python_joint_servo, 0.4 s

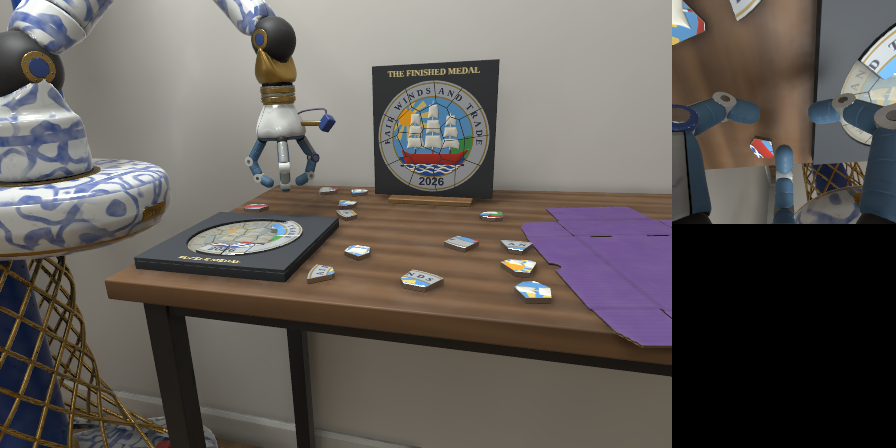R joints -72 43 -57 120 50 46 110, 412 168 57, 0 -2 -100, -59 -80 1, 48, tips 0 -32 132, 28 16 132, -27 16 132. Torso joints 539. Base. Camera 738 -608 246, -27 91 -30, 96 27 -5
arm.servo_j([-1.255, 0.744, -0.999, 2.097, 0.879, 0.808, 1.912])
arm.gripper.move(0.048)
arm.move_thumb(0.000, -0.032, 0.132)
arm.move_index(0.028, 0.016, 0.132)
arm.move_middle(-0.027, 0.016, 0.132)
torso.move(0.539)
base.move(0.000, 0.000, 0.000)

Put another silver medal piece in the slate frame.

arm.servo_j([-1.316, 0.850, -0.889, 1.822, 0.823, 0.893, 1.969])
arm.move_thumb(0.000, -0.031, 0.132)
arm.move_index(0.028, 0.015, 0.132)
arm.move_middle(-0.028, 0.016, 0.132)
